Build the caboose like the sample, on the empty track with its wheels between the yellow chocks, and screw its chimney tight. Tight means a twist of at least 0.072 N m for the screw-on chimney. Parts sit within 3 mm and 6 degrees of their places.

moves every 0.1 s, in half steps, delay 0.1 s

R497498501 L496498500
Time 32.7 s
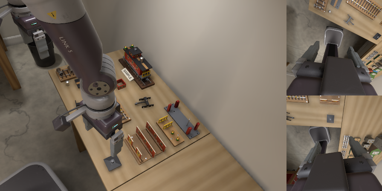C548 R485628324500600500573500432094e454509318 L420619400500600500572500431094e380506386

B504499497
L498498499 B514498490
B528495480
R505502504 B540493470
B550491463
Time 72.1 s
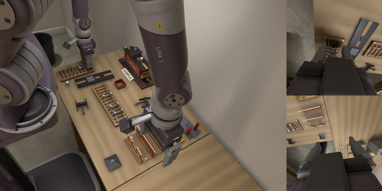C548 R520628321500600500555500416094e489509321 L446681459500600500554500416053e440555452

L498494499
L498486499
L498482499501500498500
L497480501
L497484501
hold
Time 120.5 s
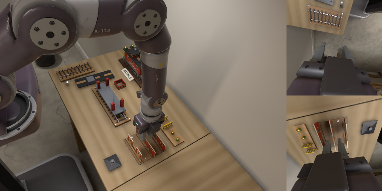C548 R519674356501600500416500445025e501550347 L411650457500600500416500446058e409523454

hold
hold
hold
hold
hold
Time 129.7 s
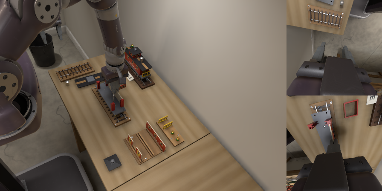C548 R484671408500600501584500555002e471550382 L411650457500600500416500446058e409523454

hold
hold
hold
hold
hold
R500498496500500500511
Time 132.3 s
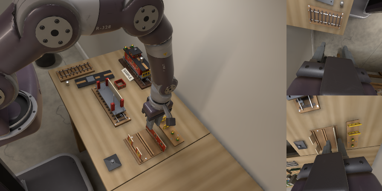C548 R526671366499600500584501555024e499550352 L411650457500600500416500446058e409523454

R514520484
R504508495
hold
R498498499500500500500
hold
hold
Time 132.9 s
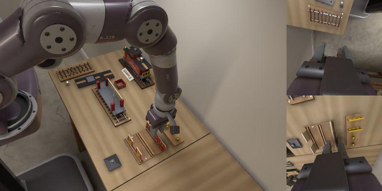C548 R529675363500600499584501555024e502555349 L411650457500600500416500446058e409523454

R499516497
R498532499
R498534499
R498522499
R499512497
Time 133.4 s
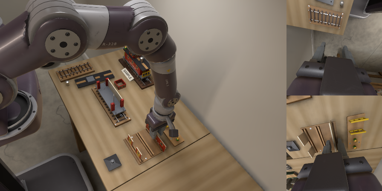C548 R529681363500600499584501555024e503560350 L411650457500600500416500446058e409523454

hold
hold
R498498499502500501476
hold
hold
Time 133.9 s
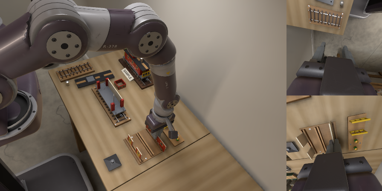C548 R529682363499600500584501555002e503562350 L411650457500600500416500446058e409523454

hold
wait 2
R498494499
R498490499
R499486497
R498478499
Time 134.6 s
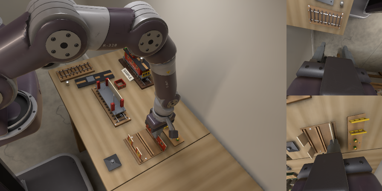C548 R529680363499600500584501555002e503561349 L411650457500600500416500446058e409523454

R495456502
R488438508
R468428523
R445426538
R432428548
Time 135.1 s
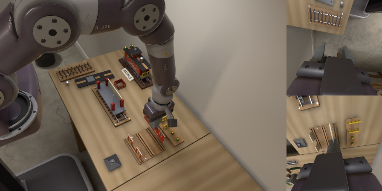C548 R524667366500600500584500555002e500549350 L411650457500600500416500446058e409523454

R424434551
R419448555
R415462560
R411480560
R408494561
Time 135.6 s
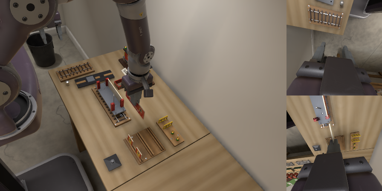C548 R503653381500600500584500555002e484533360 L411650457500600500416500446058e409523454

R407500563500500500500
R409500564
R413504559
R422510554
R448522536
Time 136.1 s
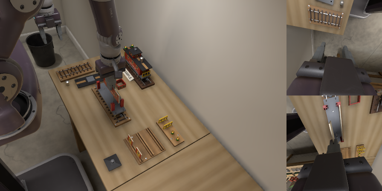C548 R480653397501600499584500555002e468532373 L411650457500600500416500446058e409523454

R472530518
R489522504
hold
hold
hold
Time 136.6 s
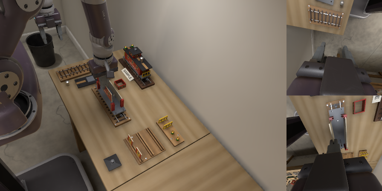C548 R474658401500600500584500555002e464537378 L411650457500600500416500446058e409523454

hold
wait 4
R501498498
hold
hold
hold
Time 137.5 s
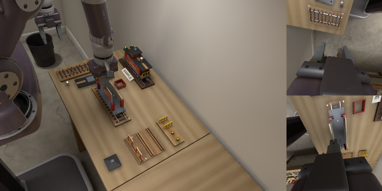C548 R474658401500600500584500555002e464537378 L411650457500600500416500446058e409523454

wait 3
R500502496
R500506496
R499508497
R499506497
R499506497
R499504497
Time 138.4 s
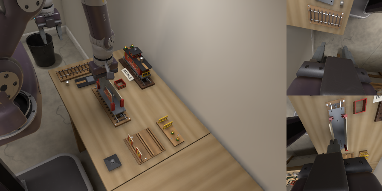C548 R474660401500600500584500555002e464538378 L411650457500600500416500446058e409523454

R499504497
R499506497
R499508497
R499508497
R499510497
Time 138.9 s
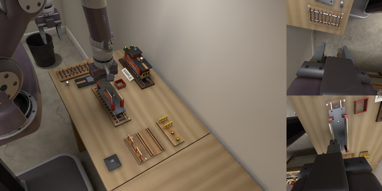C548 R474662401500600500584500555002e465540379 L411650457500600500416500446058e409523454

R499510497
R499508497
R499508497
R499510497
R499510497
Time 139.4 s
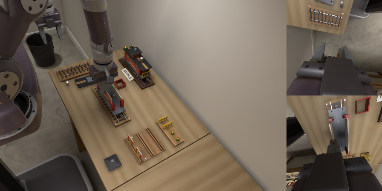C548 R474665401500600500584500555002e465542380 L411650457500600500416500446058e409523454

R499510497
R499510497
R499508497
R499508497
R499510497
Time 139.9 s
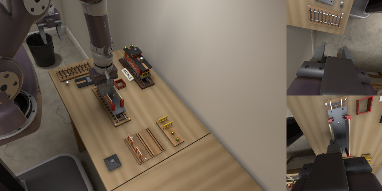C548 R474668401500600500584500555002e466545381 L411650457500600500416500446058e409523454

R499510497
R499510497
R499510497
R500506496
R500498496
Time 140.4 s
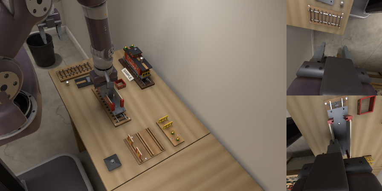C548 R474671401500600500584500555002e466548381 L411650457500600500416500446058e409523454

hold
hold
hold
hold
hold
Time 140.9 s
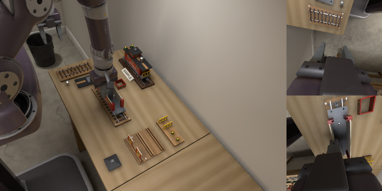C548 R474671401500600500584500555002e466548381 L411650457500600500416500446058e409523454

R499498497500500500511
hold
hold
hold
hold
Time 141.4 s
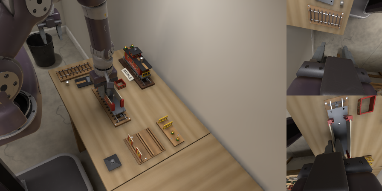C548 R474671401500600500584500555013e466548381 L411650457500600500416500446058e409523454

R501492498
R501482498
R499472497
R500464496
R507456485
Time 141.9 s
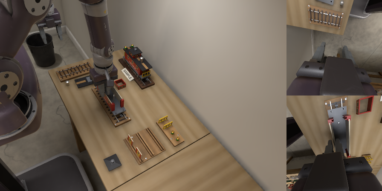C548 R474667401500600500584500555013e465545380 L411650457500600500416500446058e409523454

R518456471497500497511
R533468447494500495500
R547484427489500495500
R555496415487500494500
R556500411486500491500
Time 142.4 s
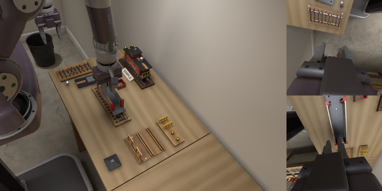C548 R481659391503600496584500555024e469536374 L411650457500600500416500446058e409523454

R554506412486500491500
R555516415488500492500
R551530418488500492500
R549540423488500492500
R543544430488500492500
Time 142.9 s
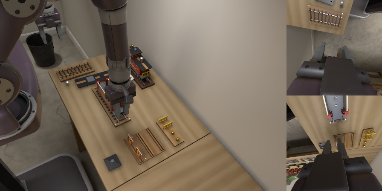C548 R496663369509599485584501555024e479540363 L411650457500600500416500446058e409523454

R537542438490500493500
R527536455494500495500
R515530472
R506518487497500497500
hold
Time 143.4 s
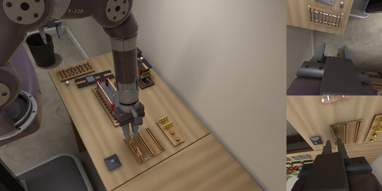C548 R505673355513597479584501555024e484551357 L411650457500600500416500446058e409523454

hold
hold
hold
hold
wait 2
R501508498
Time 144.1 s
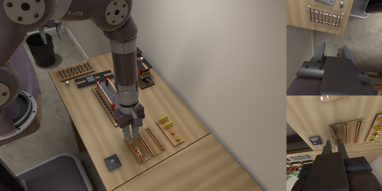C548 R505674355514597478584501555024e484552357 L411650457500600500416500446058e409523454

R501518498
R501520498
R498514499503500499500
R498506499
hold
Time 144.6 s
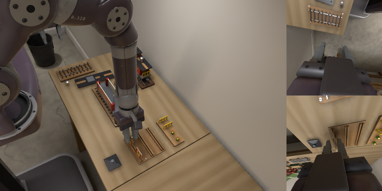C548 R506678355514597478584500555024e484555357 L411650457500600500416500446058e409523454

hold
R499498497500500500476
hold
hold
hold
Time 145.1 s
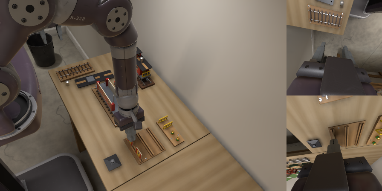C548 R506678355514597479584500555002e484555357 L411650457500600500416500446058e409523454

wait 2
R498496499
R498492499
R499486497
R498478499
R494464508500508500500
R487452523500518500500
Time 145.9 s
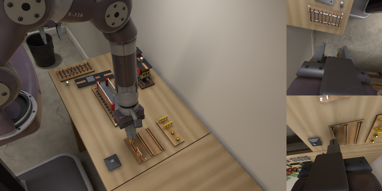C548 R505674356514597479584500554002e484553356 L411650457500600500416500446058e409523454

R475442539500530500500
R469434554499540502500
R463432562499546502500
R460434563499550502500
R458442567499554502500
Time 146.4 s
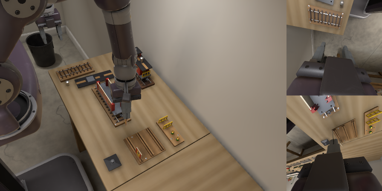C548 R498658369507597475597499524002e478539363 L411650457500600500416500446058e409523454

R455452574501556503500
R452472581502560501500
R451490587502564501500
R450500589501566503500
R448500588501566503500
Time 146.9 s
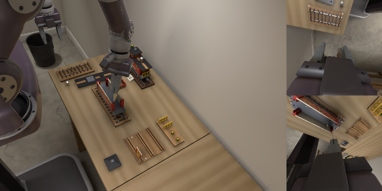C548 R485649390493597475595499470002e470535371 L411650457500600500416500446058e409523454

R447500590502566501500
R448502588502564501500
R453508582502560501500
R461514570502552501500
R475524546503536499500
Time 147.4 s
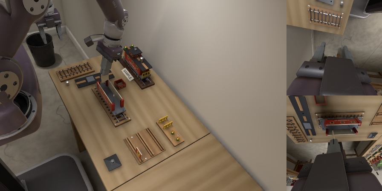C548 R472650413481597483565499424002e465542380 L411650457500600500416500446058e409523454

R486528520502518501500
R495518506
R498506499500502500500
hold
hold
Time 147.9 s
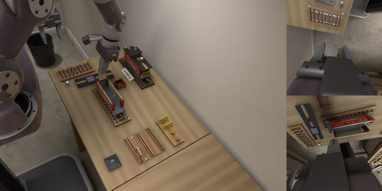C548 R469655418479597486555500416002e464548384 L411650457500600500416500446058e409523454

hold
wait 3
R499500497503500499500
R499502497
R497502497503500499500
R499504497
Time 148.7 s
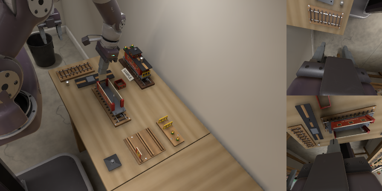C548 R469655418479597487555500416002e464548383 L411650457500600500416500446058e409523454

R499506497
R499506497
R499504497
R499504497
R499508497
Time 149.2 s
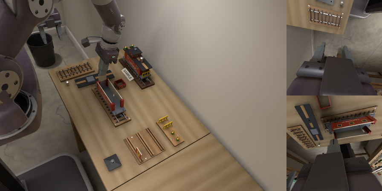C548 R469657418479597487555501416002e464549384 L411650457500600500416500446058e409523454

R499510497
R499510497
R500508496
R500508496
R499510497
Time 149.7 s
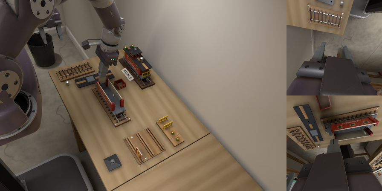C548 R469660418479597487555501416002e464551384 L411650457500600500416500446058e409523454

R501510498
R501510498
R499508497
R499508497
R499510497
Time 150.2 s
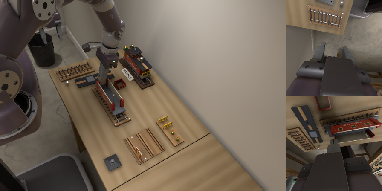C548 R469663418479597487555501416002e465553385 L411650457500600500416500446058e409523454

R499510497
R499510497
R499508497
R499508497
R499510497
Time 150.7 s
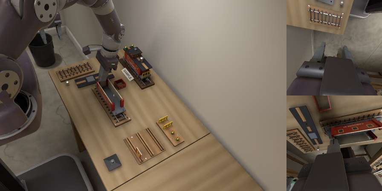C548 R469666418479597487555501416002e465556385 L411650457500600500416500446058e409523454

R499508497
R499498497
hold
hold
hold
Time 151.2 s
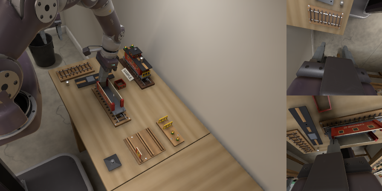C548 R469667418479597487555501416002e465557386 L411650457500600500416500446058e409523454

hold
hold
R500498496500500500511
hold
hold
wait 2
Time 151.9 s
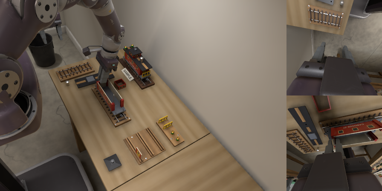C548 R469667418479597487555501416013e465557386 L411650457500600500416500446058e409523454

R501490498
R501478498
R507464485500506500500
R515456467500518500511
R529466441500534500500
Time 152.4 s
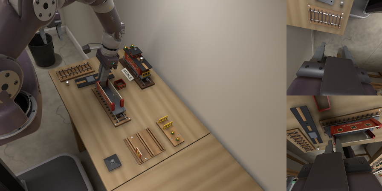C548 R470663417479597488553501415013e465553384 L411650457500600500416500446058e409523454

R544484419500548500500
R551496404499556502500
R551498403497558501500
R551498404498556499500
R551500404498556499500
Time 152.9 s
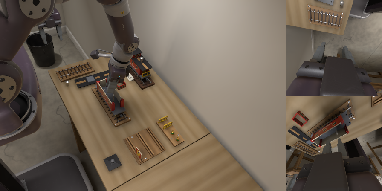C548 R481658397475597498513501401024e476542371 L411650457500600500416500446058e409523454

R551504404498556499500
R552508405498556499500
R552518405500556500500
R552528407500556500500
R552532407498556499500
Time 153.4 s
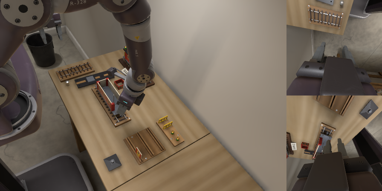C548 R496660372477597511462501408024e489541352 L411650457500600500416500446058e409523454

R551534409498554499500
R549534413498552499500
R547532418498548499500
R535530439498536499500
R522530462498522499500
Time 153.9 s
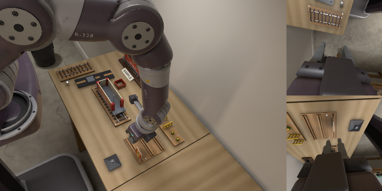C548 R510669349484597520423500436024e499548332 L411650457500600500416500446058e409523454

R511520481499512497500
hold
hold
hold
hold
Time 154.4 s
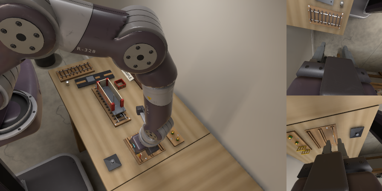C548 R513674344487597522416501446024e501552327 L411650457500600500416500446058e409523454

hold
hold
hold
R497500501
hold
hold
R498498499
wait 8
R498508499
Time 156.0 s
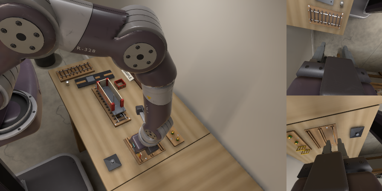C548 R513674344487597522416501445024e501552327 L411650457500600500416500446058e409523454

R498518499
R498520499
R499514497500500500500
R499508497
hold
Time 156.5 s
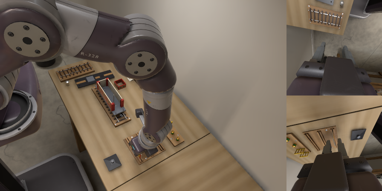C548 R513678344486597521416500445024e502556328 L411650457500600500416500446058e409523454

R498498499
R498498499500500500476
R498498499
hold
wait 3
R498494499
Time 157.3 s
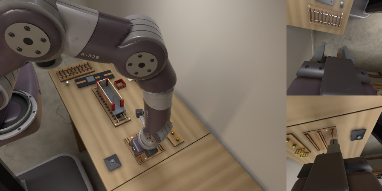C548 R513678344486597521416500445002e502556327 L411650457500600500416500446058e409523454

R498490499
R498486499
R497480501500498500500
R491468514500486500500
R482456529500470500500
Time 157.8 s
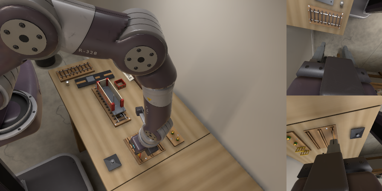C548 R513674344486597521417500444002e501554328 L411650457500600500416500446058e409523454

R471448553502448501500
R461448570501432503500
R458448577499424502500
R456450577499422502500
R456450577502422501500
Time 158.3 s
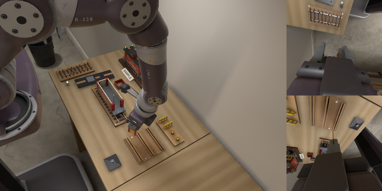C548 R504661361477597510459500409002e496542342 L411650457500600500416500446058e409523454

R459450576502422501500
R460454576501422503500
R460464576501422503500
R463484575502424501500
R465504566502432501500
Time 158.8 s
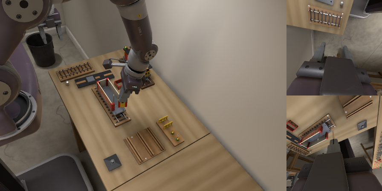C548 R493650381476597492530499404002e483535359 L411650457500600500416500446058e409523454

R476522542501456503500
R489528519502480501500
R498518504502494501500
R501506498
R499500497
